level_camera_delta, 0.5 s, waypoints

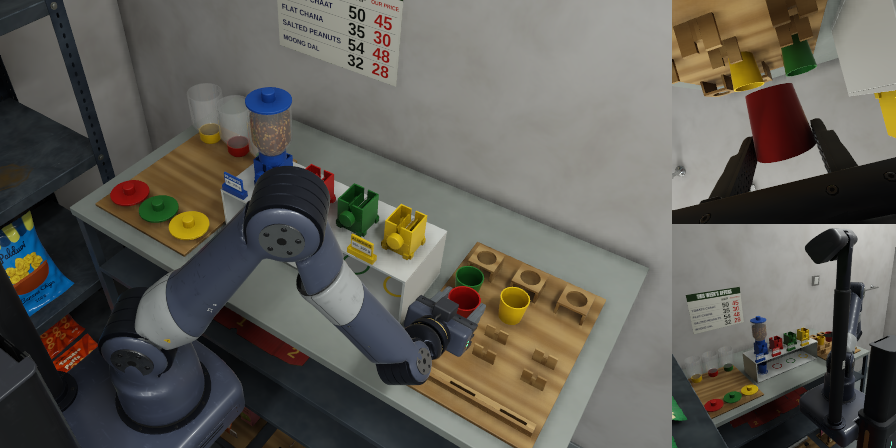R 236 900 739, 56 29 77, -81 0 59, 57. Base. Camera 1053, 0 69 72, 100 -1 0

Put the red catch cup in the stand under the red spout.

R374508523500499500494 B500500500
